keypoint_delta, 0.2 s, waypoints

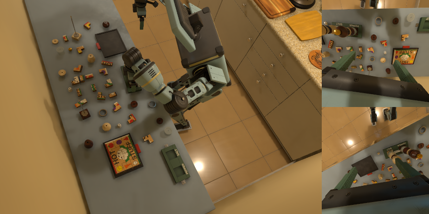R -9 1135 1133, 0 100 0, 18 0 -98, 110. L -37 1160 718, 0 100 0, 18 0 -98, 110. Base. Camera 1514, 9 90 44, 99 -10 0

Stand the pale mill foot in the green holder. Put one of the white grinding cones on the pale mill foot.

R501499500501499500501499500 L501500500499500500499500500 B518468497
